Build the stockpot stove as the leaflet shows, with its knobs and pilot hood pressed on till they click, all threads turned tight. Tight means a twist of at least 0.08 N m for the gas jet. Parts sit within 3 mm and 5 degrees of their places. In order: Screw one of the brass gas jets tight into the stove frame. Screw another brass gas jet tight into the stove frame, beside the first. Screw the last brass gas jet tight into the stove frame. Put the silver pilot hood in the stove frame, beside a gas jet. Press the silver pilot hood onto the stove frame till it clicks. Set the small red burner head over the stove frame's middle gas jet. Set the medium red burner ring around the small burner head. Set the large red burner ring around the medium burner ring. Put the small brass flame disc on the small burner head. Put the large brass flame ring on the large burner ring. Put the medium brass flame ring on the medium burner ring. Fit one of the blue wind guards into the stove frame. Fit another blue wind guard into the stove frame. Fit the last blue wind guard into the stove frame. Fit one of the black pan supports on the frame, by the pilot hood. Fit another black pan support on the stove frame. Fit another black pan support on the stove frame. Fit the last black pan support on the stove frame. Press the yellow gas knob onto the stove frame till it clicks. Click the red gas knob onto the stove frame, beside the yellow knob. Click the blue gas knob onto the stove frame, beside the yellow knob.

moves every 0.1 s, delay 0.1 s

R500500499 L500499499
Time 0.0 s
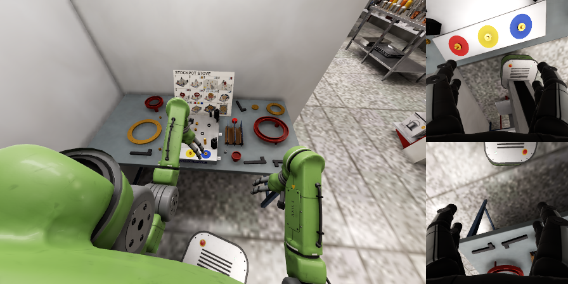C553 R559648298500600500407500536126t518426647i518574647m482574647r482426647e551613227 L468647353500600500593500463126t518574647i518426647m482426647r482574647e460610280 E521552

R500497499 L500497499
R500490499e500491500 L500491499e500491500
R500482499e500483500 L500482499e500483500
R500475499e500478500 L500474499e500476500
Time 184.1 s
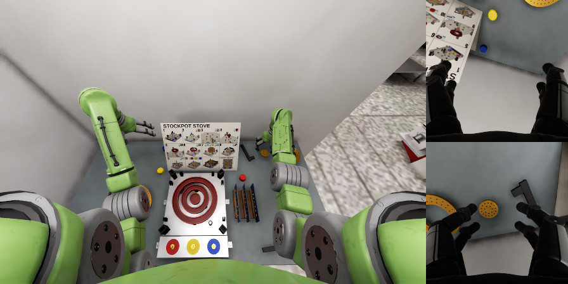C556 R579685369499600498402499519064t518460647i518540647m482540646r482460646e562614295 L412629349491596526406500467126t518581643i518419643m482419643r482581642e440610270 E500555

R508507505
R501501500
hold
hold
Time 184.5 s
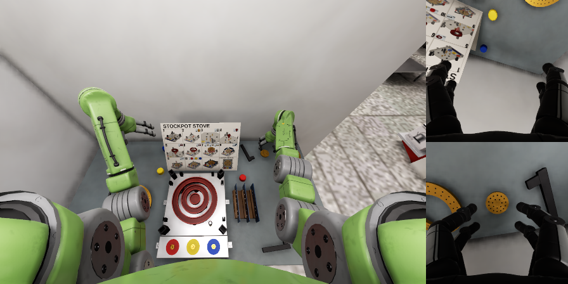C556 R584690372499600499401499516064t518460647i518540647m482540646r482460646e564613299 L412629349491596526406500467126t518581643i518419643m482419643r482581642e440610270 E500555

hold
hold
R500500500
hold
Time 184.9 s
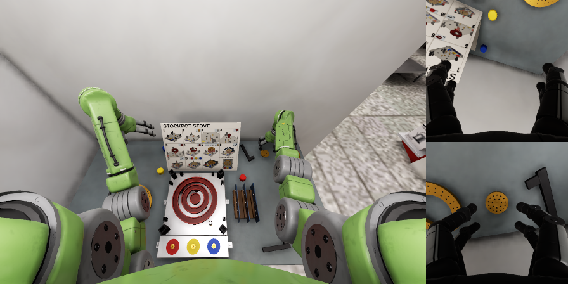C556 R584690373499600500401499516064t518460647i518540647m482540646r482460646e564613299 L412629349491596526406500467126t518581643i518419643m482419643r482581642e440610271 E500555

hold
hold
R499509497
R499521495
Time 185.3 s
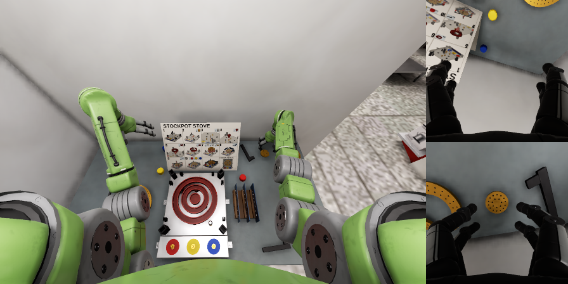C556 R584690373500600500401499516064t518460647i518540647m482540646r482460646e564613299 L412629349491596526406500467126t518581643i518419643m482419643r482581642e440610270 E500555

R499528495
R500527497500500499500
R499523498
R499516499
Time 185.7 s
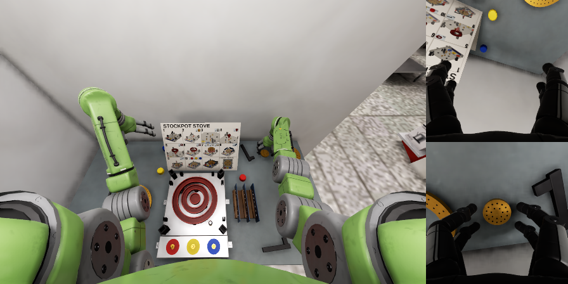C556 R584701371500600499401500516064t518460647i518540647m482540646r482460646e564616300 L412629349491596526406500467126t518581643i518419643m482419643r482581642e440610270 E500555

R499508499
R500502498
hold
hold
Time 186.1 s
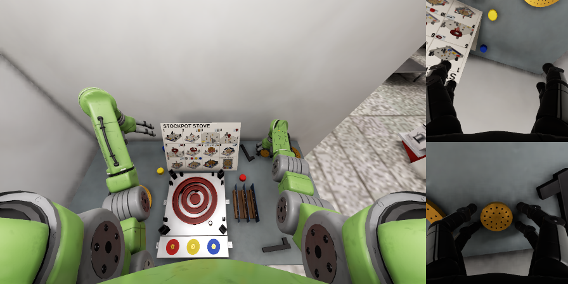C556 R584705372500600500401500516064t518460647i518540647m482540646r482460646e565616301 L412629349491596526406500467126t518581643i518419643m482419643r482581642e440610270 E500555

hold
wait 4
Rt500506500i500494500m500494500r500506500
Rt500511500i500489500m500489500r500511500
Rt500512500i500488500m500488500r500512500
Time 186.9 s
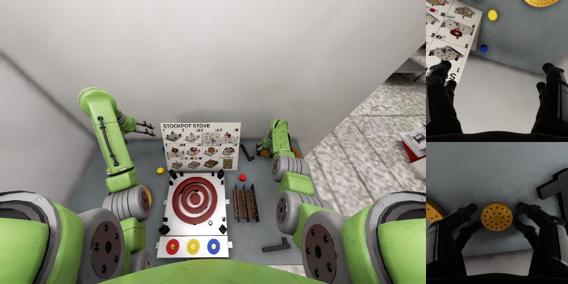C556 R584705372500600500401500516062t518461647i518539647m482539646r482461646e565616301 L412629349491596526406500467126t518581643i518419643m482419643r482581642e440610270 E500555

Rt500512500i500488500m500488500r500512500
Rt500512500i500487500m500488500r500512500
Rt500504499i500494499m500495499r500505499
Rt500512495i500481493m500482494r500516494
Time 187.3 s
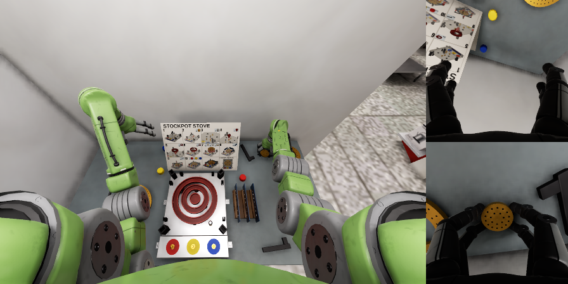C556 R584705372500600500401500516039t518473648i518528648m482528647r482473647e565616301 L412629349491596526406500467126t518581643i518419643m482419643r482581642e440610270 E500555

R500499498t500520491i500470486m500470487r500528488
R499492498t500517493i500476490m500477491r500523491
R498480498t500515495i500478493m500479493r500522493
R491464494
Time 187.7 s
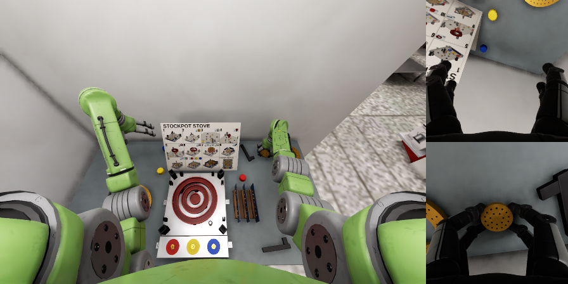C556 R584704371500600500401500516035t519475646i518526646m482525646r482474646e564616300 L412629349491596526406500467126t518581643i518419643m482419643r482581642e440610270 E500555

R480450488t499516495i500477492m500478493r500524492
R471440482500501500500t499518494i500473490m500474491r500527490
R467436480t499520493i500470488m500471489r500530488
R469441482t499521492i500469487m500470487r500531487
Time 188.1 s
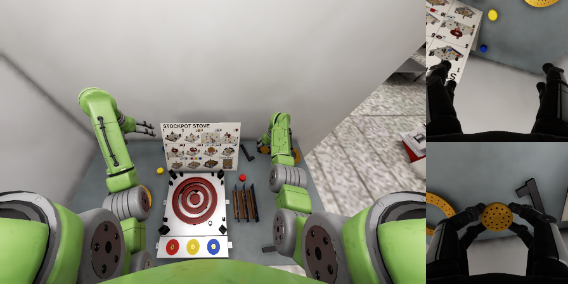C556 R577686367501600501401500517035t519475646i518526646m482526646r482474646e560617291 L412629349491596526406500467126t518581643i518419643m482419643r482581642e440610270 E500555

R475453486
R485470491
R493486496
hold
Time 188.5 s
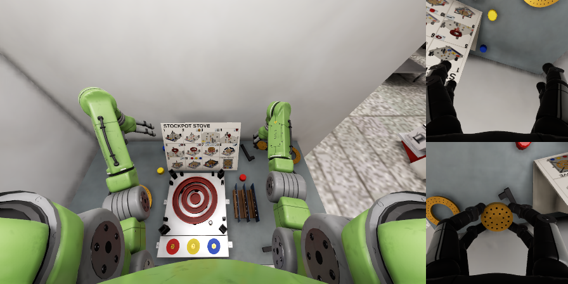C555 R567667362501600501401501517035t519475646i518526646m482525646r482474646e556613286 L412629349491596526406500467126t518581643i518419643m482419643r482581642e441610271 E500555

hold
hold
B499502500
B494507500
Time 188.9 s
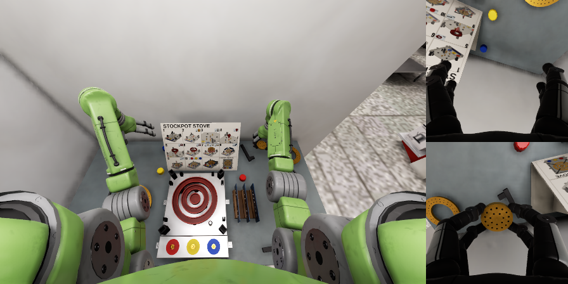C556 R566666361500600500401500517035t519475646i518526646m482525646r482474646e555613285 L412629349491596526406500467126t518581643i518419643m482419643r482581642e440610270 E500555

B487516500
B480525501
B474533501
B468540502
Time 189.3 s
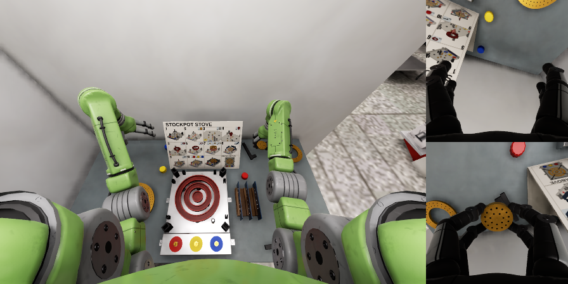C556 R565667360500600499401500517035t519475646i518526646m482525646r482474646e553613283 L411629348490596526406499467126t518581643i518419643m482419643r482581642e438610268 E500555

B463546501
B459550502
B457553501
B456554502
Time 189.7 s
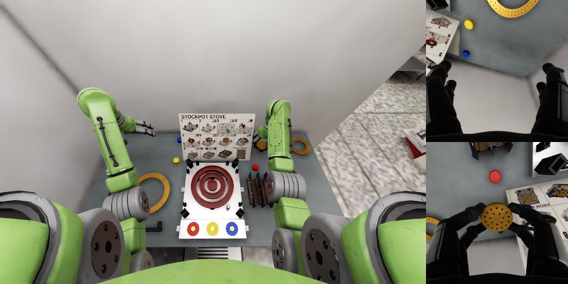C556 R566666361500600500401500517035t519475646i518526646m482525646r482474646e552613283 L412629348491596526406500467126t518581643i518419643m482419643r482581642e437610268 E500555

B457555502
B457553502
Ri501469487m501470488r501531487 B459551501
Ri501469487m501470488r501531487 B462547501
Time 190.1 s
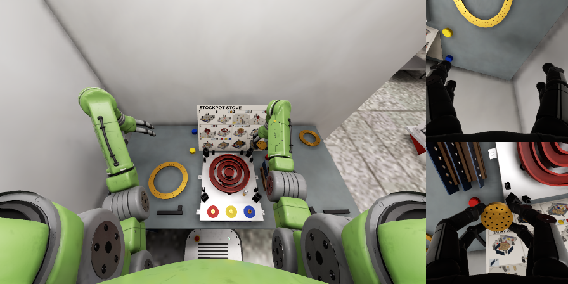C555 R566666362500600500401500517035t519475646i518526646m482525646r482474646e555613286 L412629349491596526406500467126t518581643i518419643m482419643r482581642e440610271 E500555

Ri501469487m501470488r501531487 B467542501
Ri501469487m501470488r501531487 B472535501
Ri501469487m501470488r501531487 B478527501
Ri501469487m501470488r501531487 B485519501
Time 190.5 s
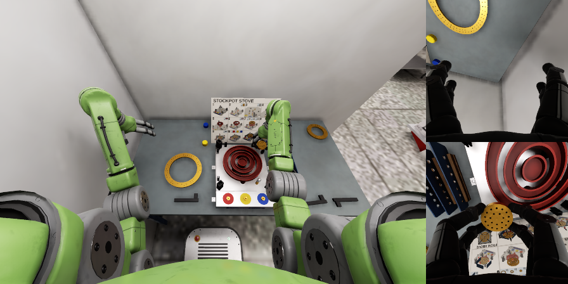C555 R567665362501600500401501517035t519475646i518526646m482525646r482474646e557613287 L413629350491596526406500467126t518581643i518419643m482419643r482581642e442610272 E500555

Ri502469487m502470488r502531487 B492510501
Ri502469487m502470488r502531487
Ri502469487m502470488r502531487
Ri502469487m502470488r502531487
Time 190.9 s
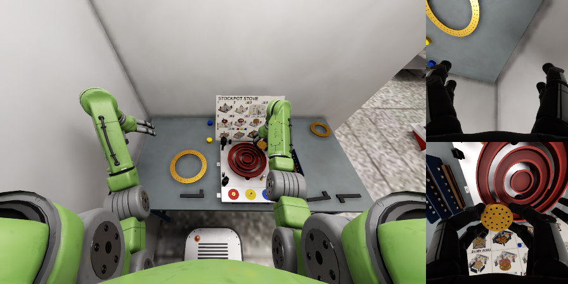C555 R567666362501600500401501517035t519475646i518526646m482525646r482474646e557613287 L413629350491596526406500467126t518581643i518419643m482419643r482581642e442610272 E500555

Ri502469487m502470488r502531487
Ri502469487m502470488r502531487
Ri502469487m502470488r502531487
Ri502469487m502470488r502531487
